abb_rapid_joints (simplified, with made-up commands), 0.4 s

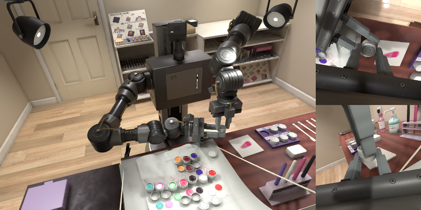R joints 75 40 -87 126 4 -22 -103, 517 13 61, 45 89 0, 89 -45 -2, 30. L joints 142 -7 -131 85 -45 55 0, 517 12 91, 0 0 -100, 9 100 0, 30. Torso joints 398. Base. Camera 1029 -355 623, -81 17 -57, 26 96 -8
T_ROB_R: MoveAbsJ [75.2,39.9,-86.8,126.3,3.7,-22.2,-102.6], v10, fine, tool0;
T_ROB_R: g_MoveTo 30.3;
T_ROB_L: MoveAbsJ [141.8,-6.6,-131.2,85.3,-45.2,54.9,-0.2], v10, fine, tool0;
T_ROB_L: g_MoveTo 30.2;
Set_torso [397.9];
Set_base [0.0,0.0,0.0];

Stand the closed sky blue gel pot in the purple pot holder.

T_ROB_R: MoveAbsJ [75.3,40.0,-86.8,126.4,3.7,-22.2,-102.6], v10, fine, tool0;
T_ROB_R: g_MoveTo 0.1;
T_ROB_L: MoveAbsJ [142.3,-6.7,-131.9,85.7,-43.8,55.0,-49.6], v10, fine, tool0;
T_ROB_L: g_MoveTo 1.0;
Set_torso [396.8];
